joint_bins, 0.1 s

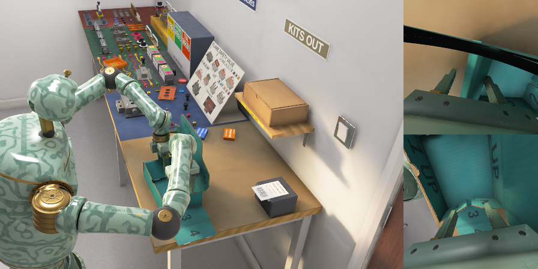R joints 97 27 -72 96 134 -134 24, 529 -109 929, 1 0 -100, 100 6 1, 63. L joints 123 31 -115 102 129 -76 88, 518 104 888, 1 -16 -99, 5 -99 16, 65. Torso joints 212. Base. Camera 189 -1134 1907, 30 77 -56, 94 -34 4

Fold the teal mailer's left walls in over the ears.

128 128 128 128 128 128 128 148 132 119 123 126 130 120 136 151 128 128 128 128
